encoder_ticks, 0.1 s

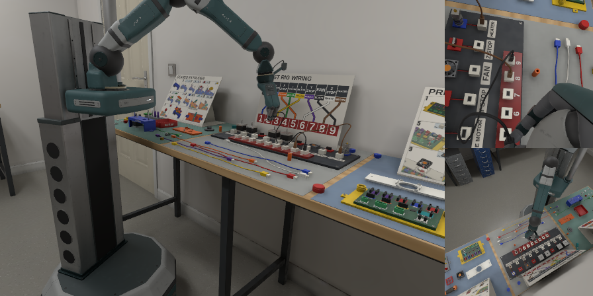R joints -19 42 86 43 82, 617 235 133, -16 57 -80, 46 -68 -58, 0, tips 15 38 123, 16 59 125, 6 45 63. Torso joints 641. Base. Camera 798 -819 297, -32 91 -27, 94 34 3
1826,2526,3024,2541,2977,0,15,38,123,16,59,125,6,45,63,641,0,0,2048

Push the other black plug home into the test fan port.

1840,2521,3052,2417,2922,0,17,48,120,17,50,122,6,45,64,641,0,0,2048
